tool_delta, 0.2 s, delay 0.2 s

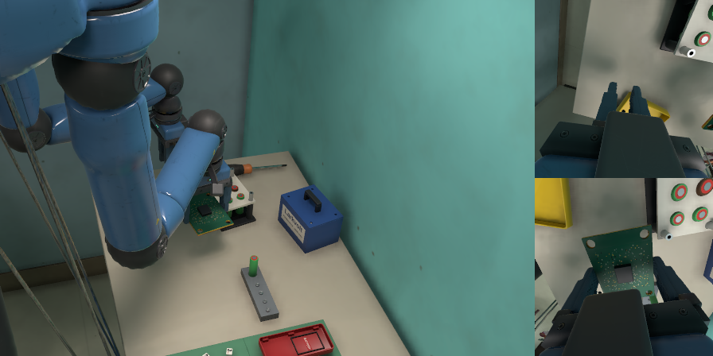R -57 965 1064, 0 100 0, 87 0 49, 86. L -160 972 1246, 0 100 0, 49 0 -87, 23. Base. Camera 1076, 5 63 78, 100 -9 0

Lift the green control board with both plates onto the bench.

R488474575500500500490 L500500500 B500500500
